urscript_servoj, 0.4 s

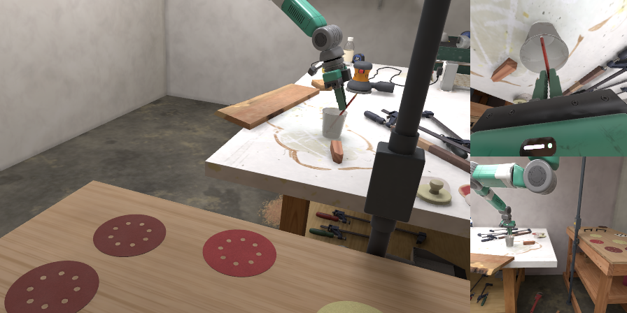R joints -73 96 122 94 92 36 166, 509 259 951, 37 -6 -93, 15 99 0, 6. Torso joints 405. Base. Camera 661 -1031 1325, -34 84 -42, 92 39 5
servoj([-1.2728, 1.6780, 2.1224, 1.6488, 1.5981, 0.6331, 2.8972])
rq_move(241)
set_torso([0.405])
set_base([0.000, 0.000, 0.0000])

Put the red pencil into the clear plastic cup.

servoj([-1.2700, 1.6757, 2.1247, 1.6439, 1.5972, 0.6351, 2.9037])
rq_move(255)
